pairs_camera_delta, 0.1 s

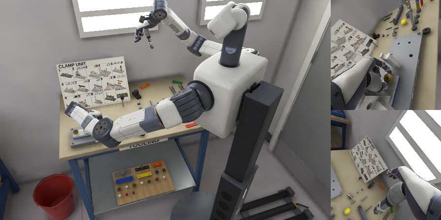R -115 -359 1310, -2 77 63, -74 -43 51, 96, tips 15 -12 123, 21 106 124, 4 106 125, -13 107 122, -28 104 102. L -385 95 1385, 0 77 64, -44 58 -69, 6, tips 2 -32 124, 29 -60 126, 7 -44 69, -10 -42 62, -22 -40 56. Base. Camera 1015, 2 -77 -63

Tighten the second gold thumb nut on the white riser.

R: position x=+0 y=+0 z=+0 | L: position x=+0 y=+0 z=+0 rotation rx=+0.0 ry=+0.1 rz=+0.0 grip=-2 thumb thumb_x=-5 thumb_y=+0 thumb_z=+0 index index_x=+3 index_y=+0 index_z=+0 middle middle_x=+0 middle_y=+0 middle_z=-1 little little_x=+1 little_y=+0 little_z=-1 | base forward=+0 left=+0 turn_left=+0.0
